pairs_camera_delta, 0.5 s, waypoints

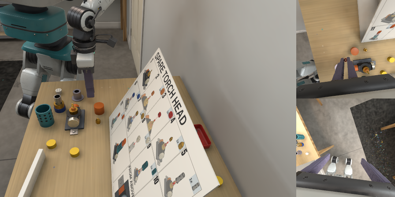R -689 -262 679, -6 77 63, -95 -25 21, 128. L -203 -23 786, -7 78 63, 18 63 -76, 13. Base. Camera 547, 6 -77 -63

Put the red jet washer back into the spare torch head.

L: position x=-21 y=-14 z=-86 rotation rx=+0.2 ry=+0.1 rz=+0.0 grip=-13 | base forward=+0 left=+0 turn_left=+0.0
